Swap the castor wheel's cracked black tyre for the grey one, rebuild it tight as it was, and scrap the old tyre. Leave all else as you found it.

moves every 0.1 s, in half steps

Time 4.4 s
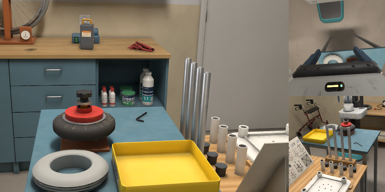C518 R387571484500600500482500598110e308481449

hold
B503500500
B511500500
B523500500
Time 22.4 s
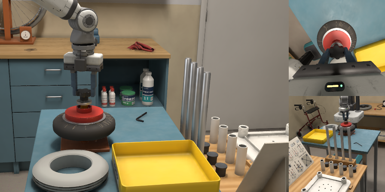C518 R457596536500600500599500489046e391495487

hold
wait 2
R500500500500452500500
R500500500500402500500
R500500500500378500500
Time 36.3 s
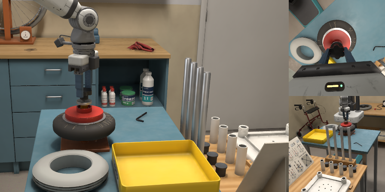C518 R458595536500600500522500597046e390495487

R500498500500382498500
R500498500500384498500
R500498500500384498500
R500498500500382498500
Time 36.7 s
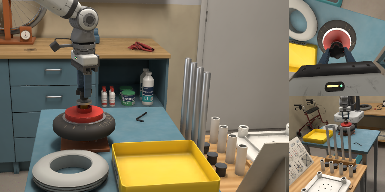C518 R458595536500600500443500582046e390495487

R500498500500382498500
R500498500500382498500
R500498498500382498500
R500498498500382498500
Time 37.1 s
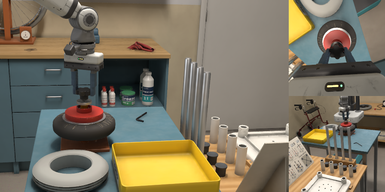C518 R457595536500600500401500512046e390495487

R500498498500382498500
R500498498500382498500
R500498498500384498500
R500498498500384498500
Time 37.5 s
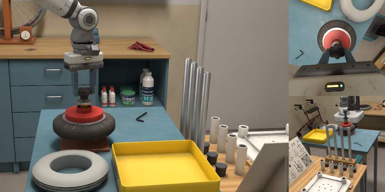C518 R457595536500600500424499435046e390495487

R502496500500382498500
R502496500500382498500
R502496500502382498500
R502496500500390498500
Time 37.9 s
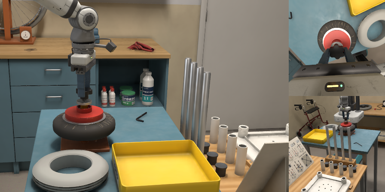C518 R457595536500600500487500401046e390495487

R500498500500430500500
R500500500500472500500
hold
hold
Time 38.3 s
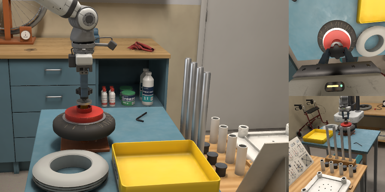C518 R457595536500600500519500402046e390495487

R500480500
R500464502
R505464512
R510480529
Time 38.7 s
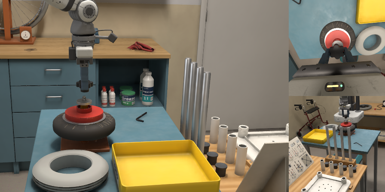C518 R458589538500600500519500402046e389494486

R523494560
R533504590
R540522609
R543540613
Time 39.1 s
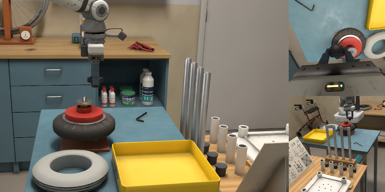C518 R465591557500600499519499402046e397502497

R540564605
R535586592
R527608572
R520618553
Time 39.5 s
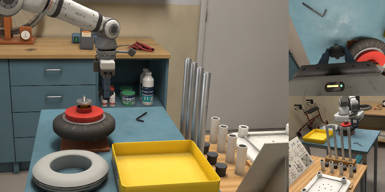C518 R472610574500600499519499402046e407520512

R512618531
R507606516
R502580506
R500552502
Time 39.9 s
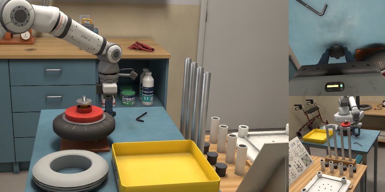C518 R473629577500600500518500402046e412532518

R500532500
R500522500
R500512500
hold
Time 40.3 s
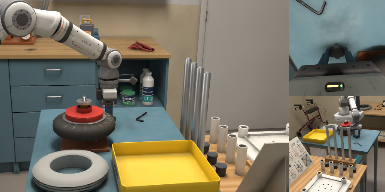C518 R473633578500600500518500402046e413535519

hold
R498502498500500500514
hold
hold
hold
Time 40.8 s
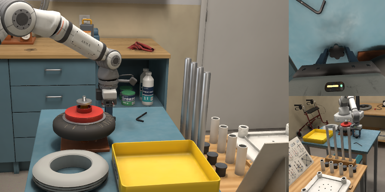C518 R473634577500600500518500402060e413535519

hold
hold
R500486500
R500464500
R500434498
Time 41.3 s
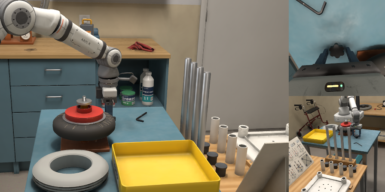C518 R473631577500600500518500402060e412533518

R498408494
R493390482500500500503
R486384467500502500500
R480392445
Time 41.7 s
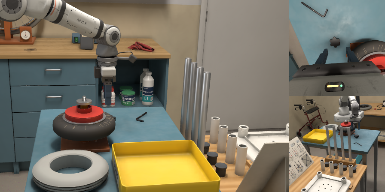C518 R472610574501600500518500402063e407522513

R472406426500504500500
R465428408500506502500
R460448397498506502500
R460468393498506500500
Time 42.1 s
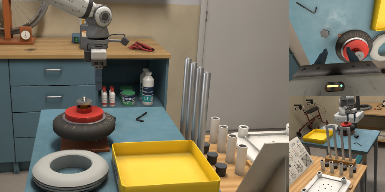C518 R465594556500600500515500401063e398504499

R460484395
R465496410500504500500
R475504438
R487516465
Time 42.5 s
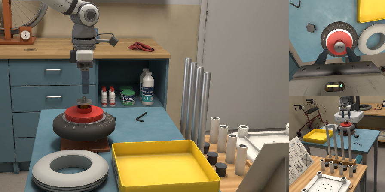C518 R458592539501600501512501401063e390495487

R495532486498502500500
R500540496
R502540500
R500530500
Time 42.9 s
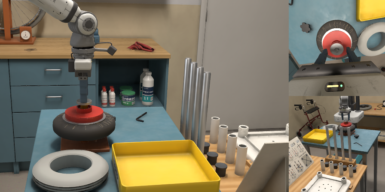C518 R458599536501600500511500401063e391496488

hold
R500502502500500500473
hold
hold
